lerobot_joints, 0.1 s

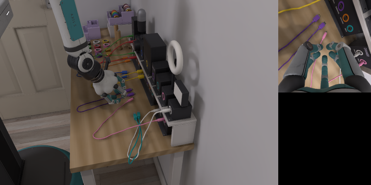R joints 24 57 117 -58 -29 116, 548 -102 78, 49 24 -84, 20 -97 -16, 26, tips 0 -21 147, 20 -7 147, 13 17 146, -12 17 147, -20 -7 146. Torso joints 820. Base. Camera 470 -896 682, 16 78 -60, 98 -22 -2
{"j1.pos": 23.9, "j2.pos": 56.8, "j3.pos": 117.1, "j4.pos": -58.2, "j5.pos": -29.3, "j6.pos": 116.4, "grip.pos": 17, "thumb_x.pos": 0.0, "thumb_y.pos": -20.9, "thumb_z.pos": 146.5, "index_x.pos": 20.4, "index_y.pos": -6.9, "index_z.pos": 146.6, "middle_x.pos": 12.6, "middle_y.pos": 16.9, "middle_z.pos": 146.5, "ring_x.pos": -12.4, "ring_y.pos": 17.3, "ring_z.pos": 146.8, "little_x.pos": -20.2, "little_y.pos": -6.7, "little_z.pos": 146.3, "t1.pos": 820.1, "forward.pos": 0.0, "left.pos": 0.0, "turn_left.pos": 0.0}

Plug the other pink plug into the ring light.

{"j1.pos": 22.2, "j2.pos": 58.3, "j3.pos": 115.2, "j4.pos": -61.5, "j5.pos": -26.5, "j6.pos": 119.5, "grip.pos": 17, "thumb_x.pos": 0.0, "thumb_y.pos": -20.8, "thumb_z.pos": 146.5, "index_x.pos": 19.7, "index_y.pos": -6.4, "index_z.pos": 146.5, "middle_x.pos": 12.6, "middle_y.pos": 16.8, "middle_z.pos": 146.5, "ring_x.pos": -12.4, "ring_y.pos": 16.4, "ring_z.pos": 146.6, "little_x.pos": -19.6, "little_y.pos": -6.3, "little_z.pos": 146.4, "t1.pos": 820.2, "forward.pos": 0.3, "left.pos": 0.0, "turn_left.pos": 0.0}
